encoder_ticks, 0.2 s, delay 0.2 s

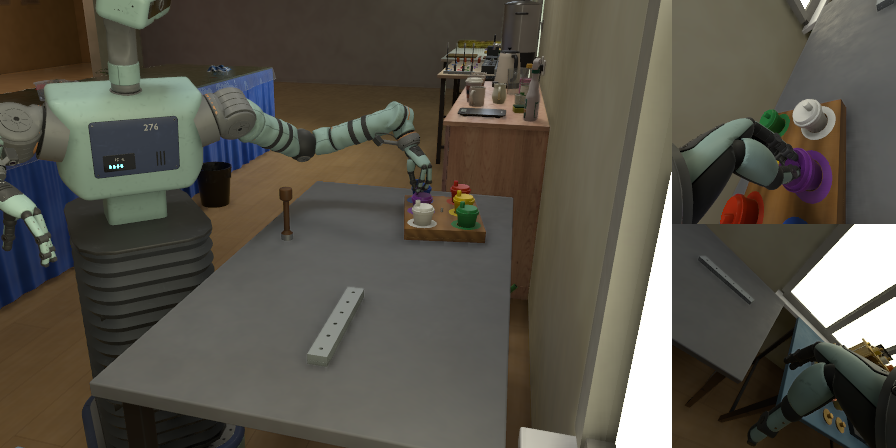R joints 56 72 -22 116 107 -92 43, 510 -237 215, 0 0 -100, 82 57 0, 81, tips 13 -10 103, 18 89 104, 3 90 105. L joints -27 51 67 88 106 -95 -2, 205 710 100, 0 0 -100, -97 -25 0, 4, tips 13 -28 104, 20 -44 106, 6 -46 105. Torso joints 186. Base. Camera 1475 -204 575, -83 43 -35, 46 89 0
2685,2868,1801,3363,3268,1005,2540,81,13,-10,103,18,89,104,3,90,105,1746,2623,2813,3053,3259,969,2031,4,13,-28,104,20,-44,106,6,-46,105,186,0,0,2048

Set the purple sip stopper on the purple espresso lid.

2685,2868,1801,3363,3268,1005,2540,81,13,-10,103,18,89,104,3,90,105,1749,2620,2810,3054,3255,972,2028,0,13,-39,101,19,-40,104,5,-37,102,186,0,0,2048
